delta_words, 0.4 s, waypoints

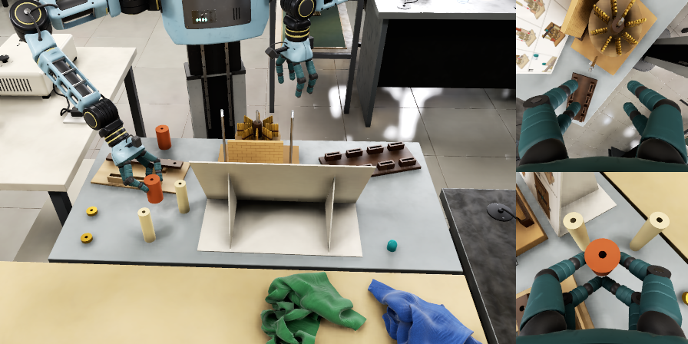R -305 863 952, 52 76 -39, -60 -1 -80, 33, tips 19 -24 130, 19 25 131, -19 5 125, -19 -6 125. L 93 667 1134, 1 100 -1, -51 1 86, 66, tips 18 42 131, 19 -40 131, -19 -41 132, -19 41 132. Base. Camera 1754, -1 65 76, 100 1 0

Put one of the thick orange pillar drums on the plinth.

R right 70 up 90 away 60 ccw 30 close 14t500524491i500463483m500487492r500513493 L left 110 up 30 away 70 cw 1 open 5t500502500i500497500m500496500r500503500 B500500500
